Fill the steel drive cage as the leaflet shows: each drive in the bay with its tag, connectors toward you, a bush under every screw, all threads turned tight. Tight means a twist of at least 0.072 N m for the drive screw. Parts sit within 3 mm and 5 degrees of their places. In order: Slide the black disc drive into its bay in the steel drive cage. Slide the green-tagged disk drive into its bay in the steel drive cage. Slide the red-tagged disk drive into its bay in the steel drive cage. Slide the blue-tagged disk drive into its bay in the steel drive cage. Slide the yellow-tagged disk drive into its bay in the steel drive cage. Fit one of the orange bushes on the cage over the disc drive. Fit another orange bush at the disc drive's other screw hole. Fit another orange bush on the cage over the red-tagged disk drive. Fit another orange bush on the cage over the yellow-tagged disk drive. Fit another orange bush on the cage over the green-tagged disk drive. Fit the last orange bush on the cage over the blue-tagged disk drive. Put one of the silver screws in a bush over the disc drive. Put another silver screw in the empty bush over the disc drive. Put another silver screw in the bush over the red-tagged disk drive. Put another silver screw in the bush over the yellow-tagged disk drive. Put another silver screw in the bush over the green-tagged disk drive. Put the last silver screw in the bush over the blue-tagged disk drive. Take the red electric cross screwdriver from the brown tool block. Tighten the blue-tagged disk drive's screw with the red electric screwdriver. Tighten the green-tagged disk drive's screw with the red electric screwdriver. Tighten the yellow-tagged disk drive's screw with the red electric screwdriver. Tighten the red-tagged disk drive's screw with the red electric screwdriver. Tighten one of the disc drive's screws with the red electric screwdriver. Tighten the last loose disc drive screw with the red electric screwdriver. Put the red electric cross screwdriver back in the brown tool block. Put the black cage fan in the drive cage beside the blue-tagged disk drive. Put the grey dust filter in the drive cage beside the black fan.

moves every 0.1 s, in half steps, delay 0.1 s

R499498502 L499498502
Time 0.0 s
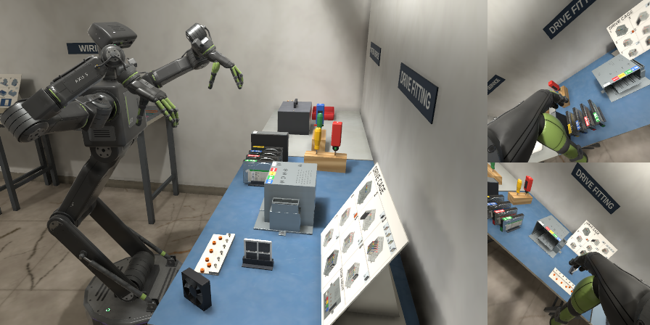C521 R429574531500600499600500492096t515488623i521606624m504606625r487607622l472604602e349562496 L479564620499600500400499508096t515512623i521394624m504394625r487393622l472396602e446542694

B500498499
B500491498
B501482496
B501473493
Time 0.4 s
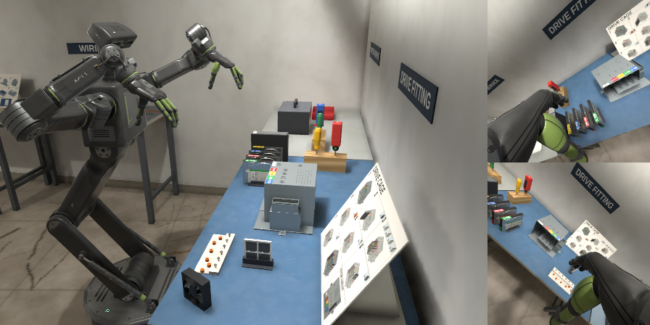C521 R428573529500600499600500491096t515488623i521606624m504606625r487607622l472604602e349562495 L479564619499600500400499508096t515512623i521394624m504394625r487393622l472396602e446542692

B501465491
R496500493 B502458489
B502453488
B502448486
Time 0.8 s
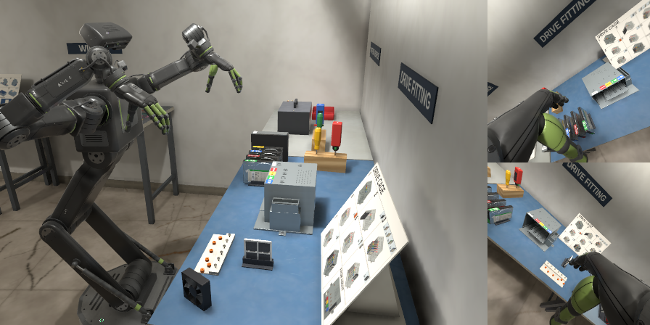C521 R425574510500600499599500488096t515488623i521606624m504606625r487607622l472604602e344562480 L478564598499600500401499511096t515512623i521394624m504394625r487393622l472396602e447542675

B502445486
B502444485
B502444485
B502445486
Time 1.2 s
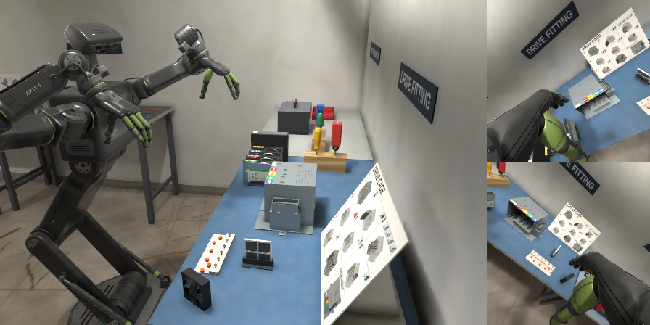C521 R418574483500600500599500484096t515488623i521606624m504606625r487607622l472604602e337562458 L476564568499600500401499515096t515512623i521394624m504394625r487393622l472396602e448542647

B501447487
B501451487
B502457488
B502464490
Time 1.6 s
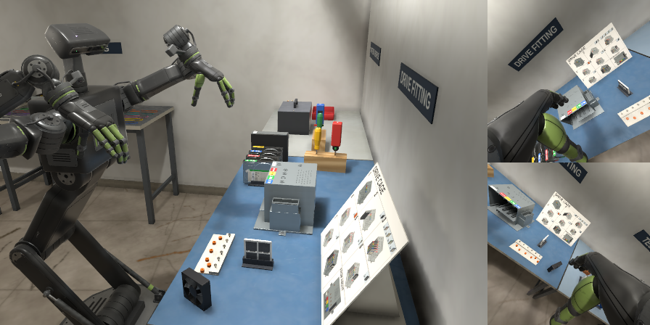C521 R410574458500600500598500480096t515488623i521606624m504606625r487607622l472604602e328562435 L471563540499600500402499519096t515512623i521394624m504394625r487393622l472396602e447542621

B501471493
L499498507 B501479495
B501487497
hold
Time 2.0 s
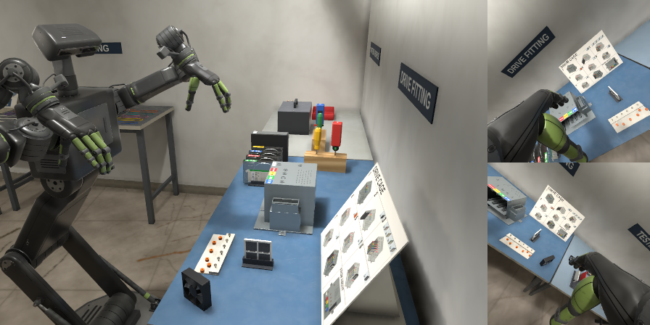C521 R406574445500600500598500478096t515488623i521606624m504606625r487607622l472604602e323562421 L469563526499600500402499521096t515512623i521394624m504394625r487393622l472396602e447542604

hold
hold
hold
hold
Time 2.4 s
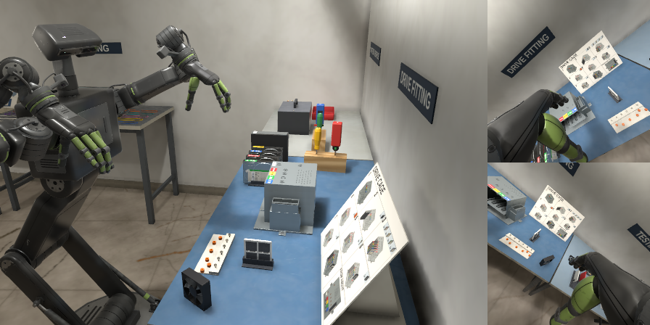C521 R407574446500600499598500478096t515488623i521606624m504606625r487607622l472604602e323562421 L469563527499600500402499521096t515512623i521394624m504394625r487393622l472396602e447542604

hold
hold
hold
hold
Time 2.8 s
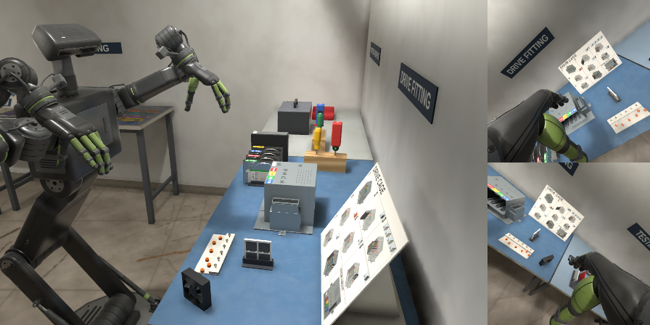C521 R406574445500600500597500478096t515488623i521606624m504606625r487607622l472604602e323562422 L469563526499600500402499521096t515512623i521394624m504394625r487393622l472396602e446542604

E504499
E523495
E554489
R498496501 E588483
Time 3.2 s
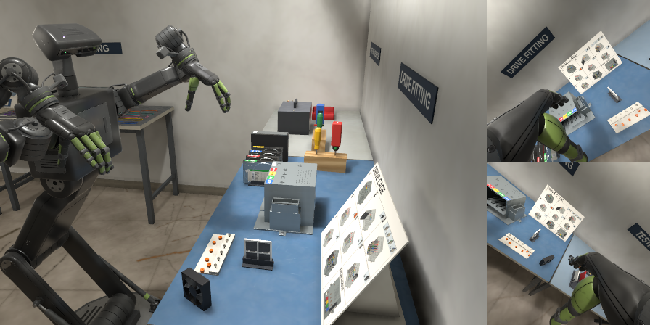C521 R407574445500600500598500478096t515488623i521606624m504606625r487607622l472604602e323562421 L469563526499600500402499521096t515512623i521394624m504394625r487393622l472396602e446542604

E613478
L499498502 E622476
E612478
E586483
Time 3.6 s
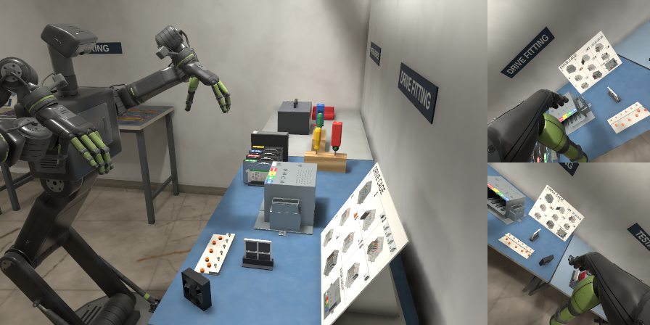C521 R407574445500600500597500478096t515488623i521606624m504606625r487607622l472604602e323562421 L469563526499600500402499521096t515512623i521394624m504394625r487393622l472396602e446542604

hold
hold
hold
hold
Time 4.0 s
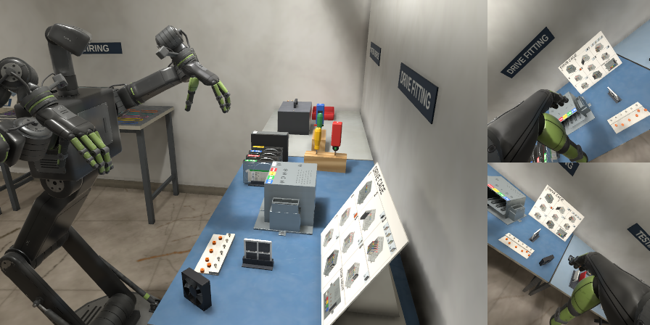C521 R407574445500600500598500478096t515488623i521606624m504606625r487607622l472604602e323562422 L469563526499600500402499521096t515512623i521394624m504394625r487393622l472396602e446542603

hold
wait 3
L501498503
L508498503497500497500
L516498503496502494500
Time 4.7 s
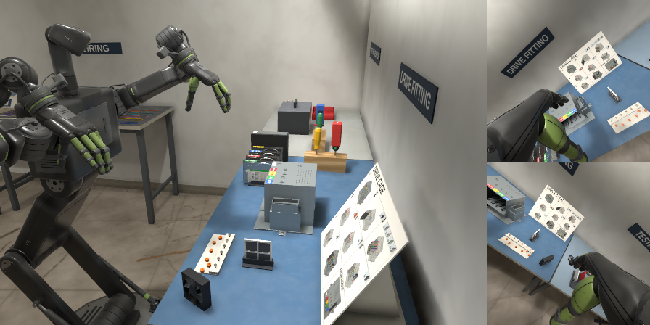C521 R407574445500600500598500478096t515488623i521606624m504606625r487607622l472604602e323562422 L470563526500600499402500521096t515512623i521394624m504394625r487393622l472396602e447542604

L524496504494504492500
L532496505491504488500
L540496506490504486500e501506522
L550494507490504481500e500506525
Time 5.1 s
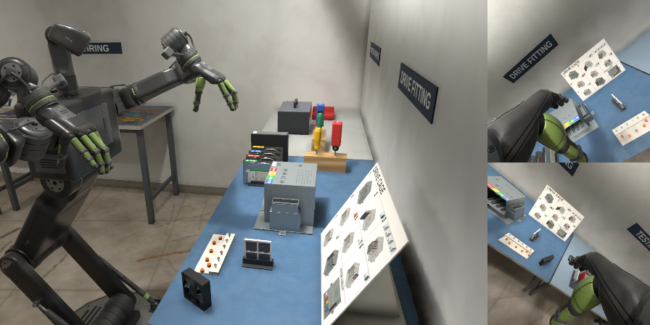C521 R407574445500600500598500478096t515488623i521606624m504606625r487607622l472604602e323562421 L476563526506600494403508524096t515512623i521394624m504394625r487393622l472396602e447544606

L555490511491506478500e501510526
L561490513490508475500e503518533
L566488517491510471500e502518537
L568486524492510468500e500522542
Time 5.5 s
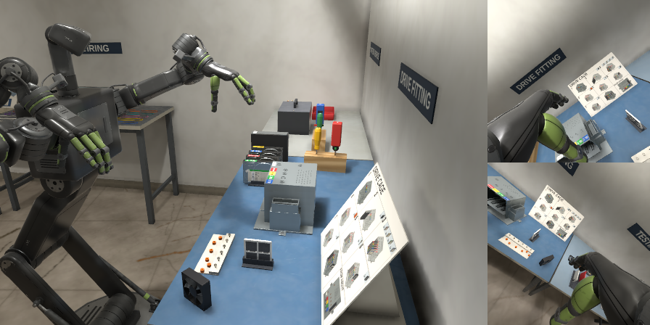C521 R407574445500600500598500478096t515488623i521606624m504606625r487607622l472604602e323562422 L490561527523596487407526528096t515512623i521394624m504394625r487393622l472396602e447546612

L570484529494512464500e497520544
L571484533497514459500e497524545
L567484538503516456500e496528547
L561488543505516455500e493528550
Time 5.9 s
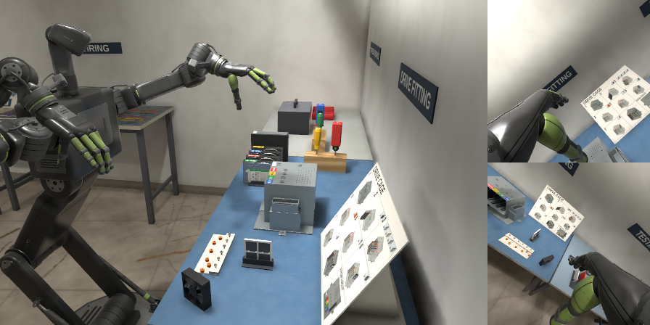C521 R407574445500600500598500478096t515488623i521606624m504606625r487607622l472604602e323562422 L507558533547586481422551536096t515512623i521394624m504394625r487393622l472396602e447551622

L556488547510518453500e488526553
L546494550515520450500e485528554
L535500551520522450500e483532555
L525508551526524450500e478530556
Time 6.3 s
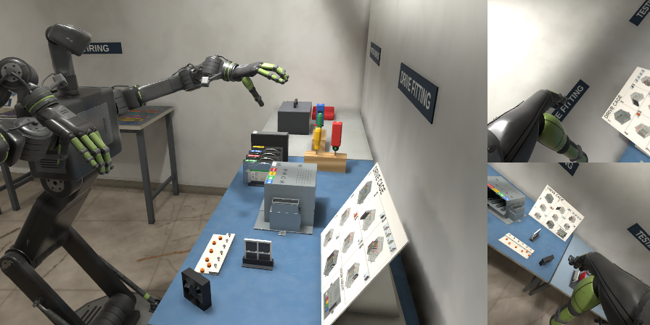C521 R407574445500600500598500478096t515488623i521606624m504606625r487607622l472604602e323562422 L520556543572566479451570551096t515512623i521394624m504394625r487393622l472396602e445557633

L514516551535526449500e474528557
L502526549543528445500e469526557
L490532547550530443500
L480540546562532439500
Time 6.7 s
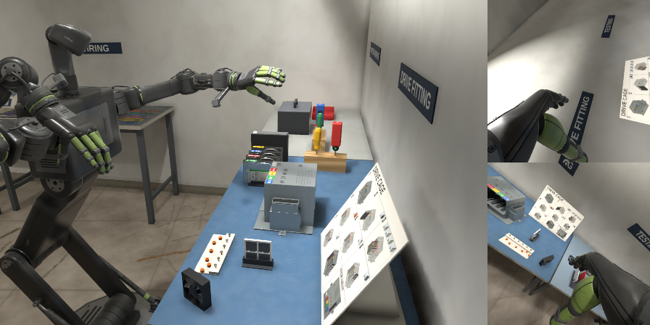C521 R407574445500600500598500478096t515488623i521606624m504606625r487607622l472604602e323562422 L523560554589539477492563577096t515512623i521394624m504394625r487393622l472396602e439563646

L472544543570532433500
L468548542577532432500
L470546538581530431500e470498532
L472544539585530428500e474496525
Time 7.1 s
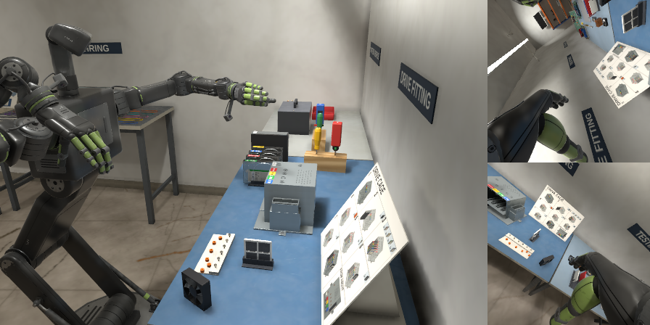C521 R407574445500600500598500478096t515488623i521606624m504606625r487607622l472604602e323562422 L518569563594506466533507594096t515512623i521394624m504394625r487393622l472396602e431566656

L477546541584528430500e475494523
L484542545584528430500e479492518
L488546551586528435500e480490516
L494548559587528439500
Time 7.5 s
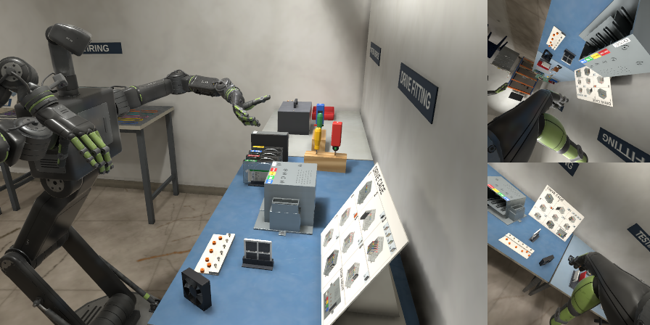C521 R407574445500600500598500478096t515488623i521606624m504606625r487607622l472604602e323562421 L512580572578487439532425558096t515512623i521394624m504394625r487393622l472396602e425565663

L498548567588528444500
L501550577587528450500
L504546586585526458500
L507544596584524466500
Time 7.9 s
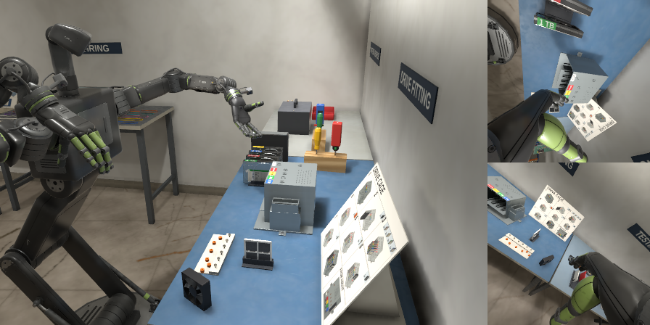C521 R407574445500600500598500478096t515488623i521606624m504606625r487607622l472604602e323562421 L512590586562503421506400502096t515512623i521394624m504394625r487393622l472396602e421564665

L506538598582522472500
L507532602578520477500
L504524603574516482500
L502518603572514487500
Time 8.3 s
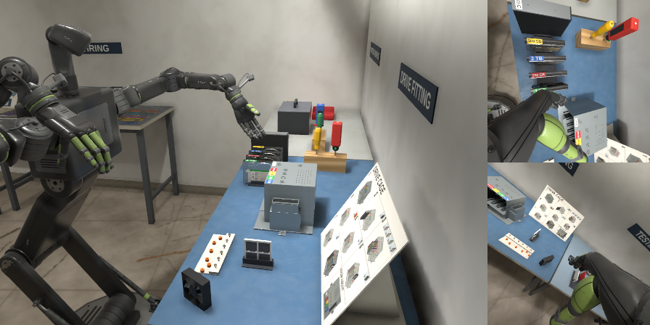C521 R407574445500600500598500478096t515488623i521606624m504606625r487607622l472604602e323562421 L513600608552539424482418446096t515512623i521394624m504394625r487393622l472396602e418563668

L500512602568512492500
L500506597561508496500
L497500592556506498500
L494494585551504499500e490492505
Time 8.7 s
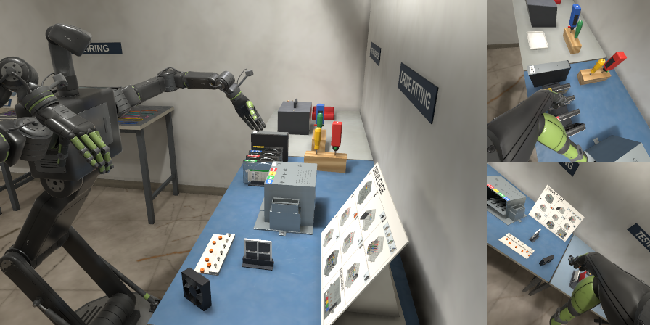C521 R407573445500600500598500478096t515488623i521606624m504606625r487607622l472604602e323562421 L513604634548572450471459413096t515512623i521394624m504394625r487393622l472396602e414564670

L493492576548502502500e490494505
L491490567542502502500e492496504
L491490561535500504500e492504506
L492488552530500504500e495500502
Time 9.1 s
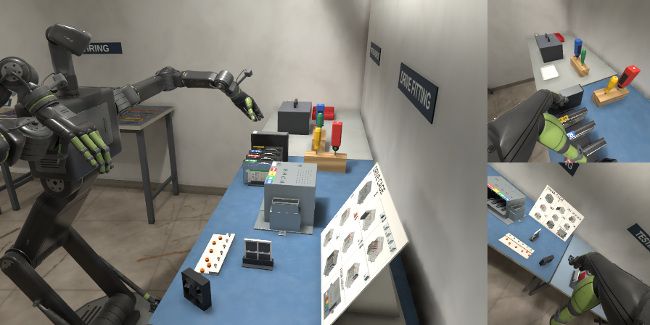C521 R407573445500600500598500478096t515488623i521606624m504606625r487607622l472604602e323562422 L511603651546585475470488405096t515512623i521394624m504394625r487393622l472396602e412563671

L492490542524498504500e495500502
L492490529518498502500
L495492521513500500500
L496496511508500501500
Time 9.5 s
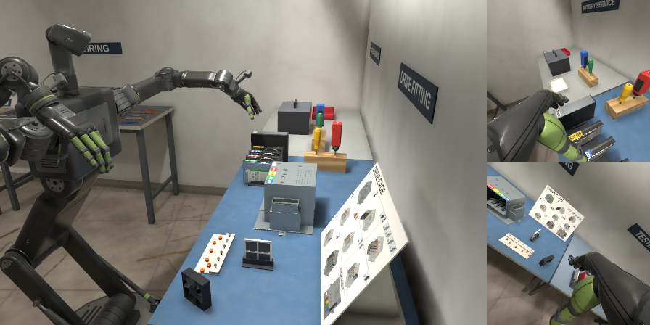C521 R407573445500600499598500478096t515488623i521606624m504606625r487607622l472604602e323562421 L510602658545589487471501404096t515512623i521394624m504394625r487393622l472396602e411563672

hold
hold
hold
L500498500
L501502504t500490501i500510501m500511500r500511500l500508504
